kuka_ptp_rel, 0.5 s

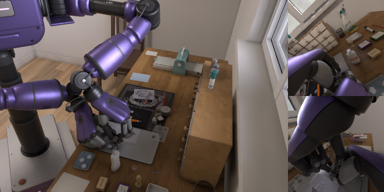R joints 71 -21 -113 75 -164 79 -12, 647 408 783, 36 63 -68, 85 -52 -3, 12, tips 27 55 218, 27 106 220, 12 79 109, -18 75 98, -39 74 88. L joints 95 49 -119 123 48 -92 132, 646 416 821, -2 1 -100, -63 -78 0, 14, tips 31 -60 217, 43 -104 220, 11 -97 218, -17 -71 106, -37 -70 96. Torso joints 481. Camera 1391 147 1684, -69 39 -61, 47 88 4

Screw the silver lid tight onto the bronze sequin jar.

R: PTP_REL {A1 0.06, A2 -0.01, A3 0.04, A4 0.08, A5 0.03, A6 0.10, A7 -0.03}
R: GRIP(0.0)
L: PTP_REL {A1 2.17, A2 3.89, A3 -3.24, A4 2.83, A5 -6.46, A6 7.61, A7 -10.35}
L: GRIP(0.5)
L: SET_thumb({thumb_x -2.6, thumb_y 1.0, thumb_z 0.5})
L: SET_index({index_x -1.1, index_y 1.6, index_z -0.4})
L: SET_middle({middle_x 0.7, middle_y -1.7, middle_z 2.1})
L: SET_ring({ring_x -0.8, ring_y -2.3, ring_z -6.2})
L: SET_little({little_x -1.5, little_y -2.1, little_z -6.0})
